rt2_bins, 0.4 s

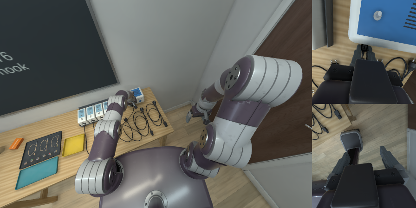R 287 -296 315, 0 0 -100, 0 -100 0, 94. L 644 139 56, 25 8 -96, 28 -96 0, 19. Base. Camera 9 -13 906, 58 -8 -81, -13 -99 0

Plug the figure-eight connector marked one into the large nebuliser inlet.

0 128 128 128 128 128 128 0 132 129 128 128 128 128 255 128 128 128
